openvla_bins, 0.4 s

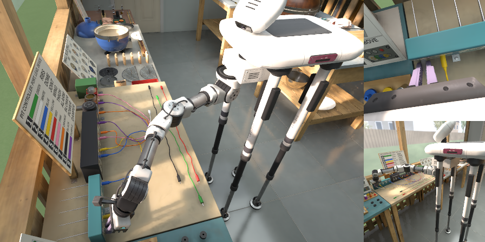R -252 371 804, -50 73 47, -30 -66 69, 11. Base. Camera 882, 5 -74 -67

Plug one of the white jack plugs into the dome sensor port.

132 128 129 129 129 126 0 128 128 128
